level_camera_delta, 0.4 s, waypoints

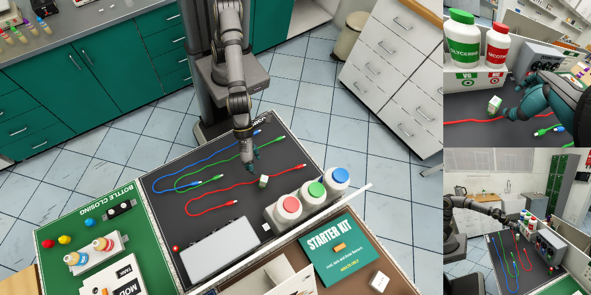R 68 751 309, 38 92 -12, -28 -1 -96, 28, tips 13 11 104, 13 68 105, 5 37 63. Base. Camera 899, -6 89 45, 100 6 0

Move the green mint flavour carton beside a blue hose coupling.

R500526485500504498501t500500500i500500500m500500500 B500500500
